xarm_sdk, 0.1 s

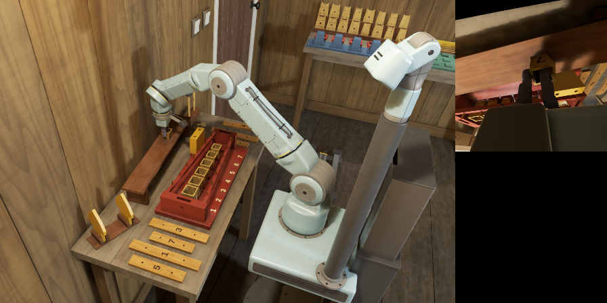R 665 -163 126, 1 -10 -99, 11 -99 10, 13. Base. Camera 59 870 979, 24 -75 -62, -94 -35 5
arm.set_servo_cartesian([665.4, -163.0, 126.4, 174.1, 0.3, 6.4])
arm.set_gripper_position(153)
base.move(0.0, 0.0, 0.0)

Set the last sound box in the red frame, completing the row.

arm.set_servo_cartesian([665.5, -164.5, 124.6, 174.2, 0.1, 6.2])
base.move(0.0, -0.1, 0.0)
